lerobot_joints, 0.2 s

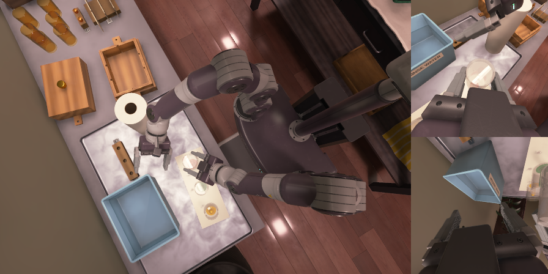R joints 16 8 17 111 78 43 26, 510 -164 277, 57 52 -63, -82 37 -44, 94. L joints -37 -5 33 119 -42 -20 28, 377 -109 237, 45 -62 -65, -81 -59 -1, 57. Torso joints 886. Base. Camera 358 -48 1123, -8 -13 -99, -86 51 1
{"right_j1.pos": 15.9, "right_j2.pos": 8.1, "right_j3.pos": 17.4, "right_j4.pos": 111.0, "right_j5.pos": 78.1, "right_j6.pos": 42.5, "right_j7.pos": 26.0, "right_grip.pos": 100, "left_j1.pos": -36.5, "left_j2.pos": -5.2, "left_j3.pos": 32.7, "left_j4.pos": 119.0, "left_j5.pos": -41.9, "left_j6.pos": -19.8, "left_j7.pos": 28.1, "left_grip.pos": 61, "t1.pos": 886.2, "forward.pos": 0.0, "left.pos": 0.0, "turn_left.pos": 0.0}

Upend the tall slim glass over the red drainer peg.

{"right_j1.pos": 16.0, "right_j2.pos": 8.2, "right_j3.pos": 17.4, "right_j4.pos": 110.8, "right_j5.pos": 78.1, "right_j6.pos": 42.6, "right_j7.pos": 26.0, "right_grip.pos": 100, "left_j1.pos": -36.5, "left_j2.pos": -5.2, "left_j3.pos": 33.0, "left_j4.pos": 118.8, "left_j5.pos": -41.6, "left_j6.pos": -20.0, "left_j7.pos": 27.8, "left_grip.pos": 51, "t1.pos": 886.3, "forward.pos": 0.0, "left.pos": 0.0, "turn_left.pos": 0.0}
